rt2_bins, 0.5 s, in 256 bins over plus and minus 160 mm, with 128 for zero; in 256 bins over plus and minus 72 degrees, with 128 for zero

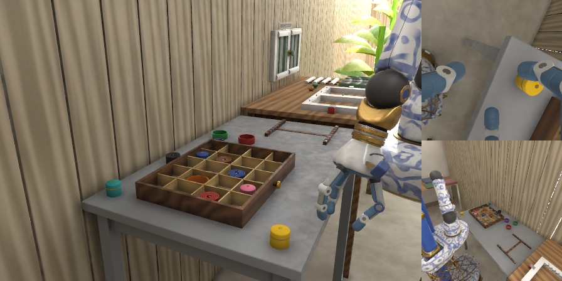R 304 332 97, 28 23 -93, 91 -36 18, 62, tips 0 -39 147, 34 19 147, -34 20 147. Base. Camera 397 978 458, 22 -92 -32, -97 -23 -2

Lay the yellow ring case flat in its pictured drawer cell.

0 128 128 128 128 128 128 144 128 128 128 128 128 128 128 128 128 187 122 128
